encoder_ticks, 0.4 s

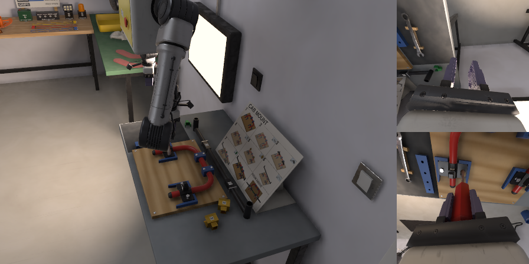R joints -23 30 -62 126 -8 -90 49, 51 -96 193, 1 0 -100, 30 -96 0, 29. L joints -29 69 -52 132 8 -60 58, 62 321 207, 0 0 -100, 26 96 -1, 28. Torso joints 706. Base. Camera -266 -1189 993, 31 75 -58, 94 -35 6
1789,2386,1337,3485,1958,1024,2604,29,1715,2837,1460,3548,2143,1366,2706,28,706,0,0,2048

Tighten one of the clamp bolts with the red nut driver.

1622,2266,1538,3486,1887,1057,3015,0,1715,2838,1460,3549,2143,1366,2707,28,705,0,0,2048
